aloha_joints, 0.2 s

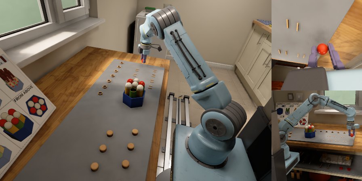R joints 34 50 -36 75 9 74 -126, 431 -492 53, 0 -1 -100, 54 -84 1, 28. Torso joints 429. Base. Camera 291 450 495, 15 -80 -59, -97 -24 8
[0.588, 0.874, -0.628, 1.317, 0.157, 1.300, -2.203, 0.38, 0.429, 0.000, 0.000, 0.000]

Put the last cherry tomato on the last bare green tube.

[0.506, 0.772, -0.640, 1.479, 0.156, 1.228, -2.268, 0.37, 0.430, 0.000, 0.000, 0.000]
